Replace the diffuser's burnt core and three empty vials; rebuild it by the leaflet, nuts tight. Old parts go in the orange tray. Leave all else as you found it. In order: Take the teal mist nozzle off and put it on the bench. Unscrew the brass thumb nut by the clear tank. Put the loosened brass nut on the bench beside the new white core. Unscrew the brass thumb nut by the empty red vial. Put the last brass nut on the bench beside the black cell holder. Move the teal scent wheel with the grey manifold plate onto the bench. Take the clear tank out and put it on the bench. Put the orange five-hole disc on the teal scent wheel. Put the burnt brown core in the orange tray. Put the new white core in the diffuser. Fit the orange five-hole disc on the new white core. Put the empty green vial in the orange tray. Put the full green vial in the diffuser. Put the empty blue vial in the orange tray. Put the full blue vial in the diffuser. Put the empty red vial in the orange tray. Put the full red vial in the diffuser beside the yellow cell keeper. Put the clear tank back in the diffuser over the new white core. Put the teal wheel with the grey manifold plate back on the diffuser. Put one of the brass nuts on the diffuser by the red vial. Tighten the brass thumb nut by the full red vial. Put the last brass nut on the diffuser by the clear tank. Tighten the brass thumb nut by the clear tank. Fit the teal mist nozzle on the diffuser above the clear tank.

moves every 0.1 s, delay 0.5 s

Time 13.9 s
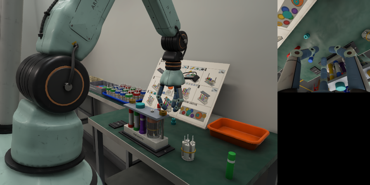C514 R531557436501600501447501415032t500476646i521512646m479512647e487435390

R493505481499503500500
R499512494
R501508499
hold
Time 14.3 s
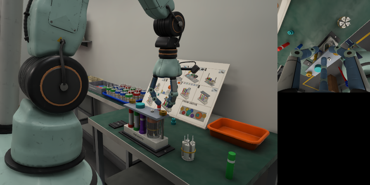C514 R523546413500600501435501424032t500476646i521512646m479512647e470427372

hold
hold
R500505501
R500509501
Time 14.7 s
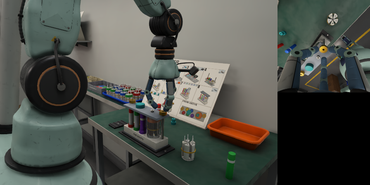C514 R522548408500600500433501425032t500476646i521512646m479512647e469427371

R501509500
R500508500
R500505500
hold
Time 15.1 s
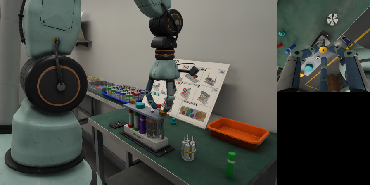C514 R522549408500600500433500425032t500476646i521512646m479512647e469427372

hold
R500500500500498500500t500504500i497498500m504497500
R500500500499491500500
R500500500499471500500t500504500i497498500m504497500
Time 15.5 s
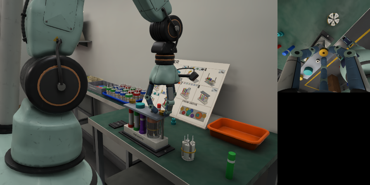C514 R522552409500600500433500425032t500476646i521512646m479512647e472427373

R500500500500452500500t500504500i497498500m504497500
R500500500500443500500t500504500i497498500m501500500
R500500500500441500500t500499500i496498500
R500500500500441500500t500501500i500499500m503499499
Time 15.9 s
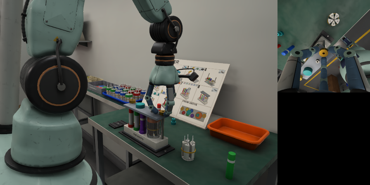C514 R522552409500600500438500422026t500479646i519511646m482511647e472428374

R500500499500441500500t500506497i495496497m509496496
R500500500500440500500t500511496i491492495m513493494
R500500500500441500500t500513494i487491492m515492492
R500499500500441500500m514492493
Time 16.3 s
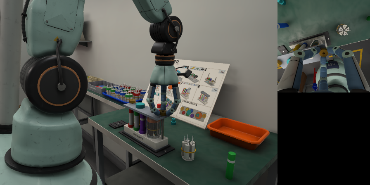C514 R522552409500600500513500401023t500481647i516510647m482509647e472428374

R500499500500441499500t500511495
R500499500500441499500i488492493
R500499500500440500500
R500499500500441500500
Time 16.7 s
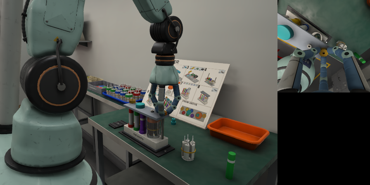C514 R522552409500600500585500448020t500482647i516510646m484508646e472428374

R500499500500440500500
R500499500500440500500
R500499500500441500500
R500499500500441499500
